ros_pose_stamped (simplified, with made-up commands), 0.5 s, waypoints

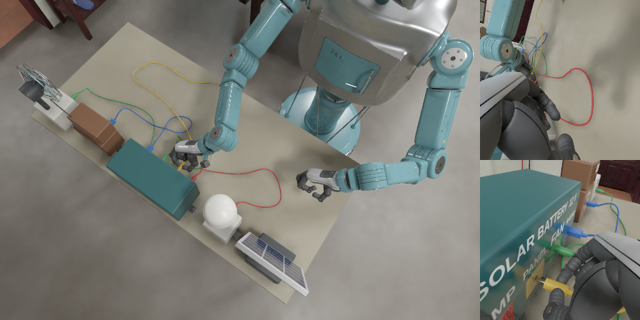R 729 -274 791, 53 2 -85, 3 -100 0, 1, tips 17 35 106, 19 56 108, 7 45 63. L 586 125 866, 45 0 -89, 0 100 0, 12, tips 17 -28 106, 17 -66 107, 6 -43 74. Base. Camera 911 80 1841, -29 -18 -94, -57 82 1
right_pose: {position: {x: 0.7288, y: -0.2737, z: 0.7909}, orientation: {x: -0.962, y: -0.016, z: -0.273, w: 0.006}}
right_gripper: {position: 0.0008}
right_thumb: {thumb_x: 0.0175, thumb_y: 0.0347, thumb_z: 0.1057}
right_index: {index_x: 0.0186, index_y: 0.0563, index_z: 0.1076}
right_middle: {middle_x: 0.0068, middle_y: 0.0448, middle_z: 0.0627}
left_pose: {position: {x: 0.5856, y: 0.1245, z: 0.8665}, orientation: {x: 0.001, y: 0.973, z: 0.002, w: 0.232}}
left_gripper: {position: 0.0121}
left_thumb: {thumb_x: 0.0173, thumb_y: -0.0277, thumb_z: 0.1061}
left_index: {index_x: 0.0173, index_y: -0.0664, index_z: 0.1074}
left_middle: {middle_x: 0.0062, middle_y: -0.0432, middle_z: 0.0738}
base: {forward: 0.0000, left: 0.0000, turn_left: 0.000}

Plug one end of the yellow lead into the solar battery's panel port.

right_pose: {position: {x: 0.7302, y: -0.2750, z: 0.7891}, orientation: {x: -0.962, y: -0.005, z: -0.273, w: 0.001}}
right_gripper: {position: 0.0000}
right_thumb: {thumb_x: 0.0185, thumb_y: 0.0397, thumb_z: 0.1043}
right_index: {index_x: 0.0196, index_y: 0.0498, index_z: 0.1042}
right_middle: {middle_x: 0.0068, middle_y: 0.0448, middle_z: 0.0626}
left_pose: {position: {x: 0.5854, y: 0.1244, z: 0.8664}, orientation: {x: 0.001, y: 0.973, z: 0.002, w: 0.232}}
left_gripper: {position: 0.0123}
left_thumb: {thumb_x: 0.0172, thumb_y: -0.0276, thumb_z: 0.1061}
left_index: {index_x: 0.0175, index_y: -0.0658, index_z: 0.1076}
left_middle: {middle_x: 0.0062, middle_y: -0.0432, middle_z: 0.0739}
base: {forward: 0.0001, left: 0.0000, turn_left: 0.000}
